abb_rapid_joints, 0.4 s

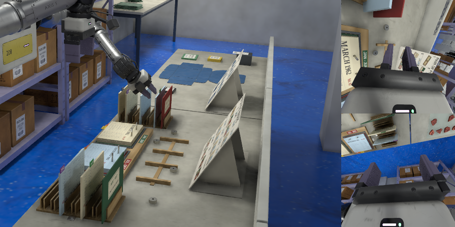R joints 106 60 -82 119 108 -105 62, 419 -280 540, 0 0 -100, 0 -100 0, 94. L joints 31 79 -66 115 11 -61 -12, 443 509 207, 61 42 -68, 73 4 68, 25. Torso joints 499. Base. Camera 920 -1575 862, -17 93 -33, 98 20 6
T_ROB_R: MoveAbsJ [105.9,59.6,-82.0,118.6,108.0,-104.9,62.0], vmax, fine, tool0;
T_ROB_R: g_MoveTo 94.0;
T_ROB_L: MoveAbsJ [31.0,79.5,-66.3,115.3,10.9,-61.2,-12.1], vmax, fine, tool0;
T_ROB_L: g_MoveTo 24.8;
Set_torso [498.6];
Set_base [0.0,0.0,0.0];

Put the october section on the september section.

T_ROB_L: MoveAbsJ [40.8,77.6,-63.8,103.2,40.3,-62.7,-42.5], vmax, fine, tool0;
